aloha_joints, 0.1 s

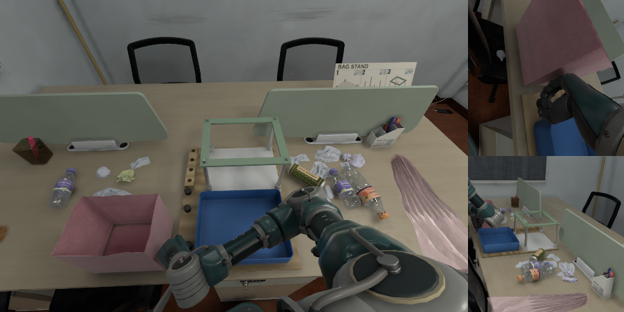R joints 38 27 -93 123 -2 -87 64, 332 52 813, 9 -15 -98, 88 47 1, 20, tips 15 29 124, 24 64 126, 7 64 126, -10 41 60, -22 40 54. Torso joints 751. Base. Head -24 49. Camera 124 -34 1469, 60 -27 -76, -41 -91 0
[0.662, 0.463, -1.631, 2.150, -0.032, -1.524, 1.125, 0.20, 0.015, 0.029, 0.124, 0.024, 0.064, 0.126, 0.007, 0.064, 0.126, -0.010, 0.041, 0.060, -0.022, 0.040, 0.054, 0.751, 0.000, 0.000, 0.000, -0.419, 0.854]

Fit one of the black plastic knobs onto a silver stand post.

[0.709, 0.488, -1.603, 2.217, 0.031, -1.561, 1.106, 0.05, 0.015, 0.033, 0.123, 0.024, 0.062, 0.125, 0.007, 0.061, 0.124, -0.010, 0.041, 0.060, -0.021, 0.040, 0.055, 0.751, 0.000, 0.000, 0.000, -0.418, 0.854]
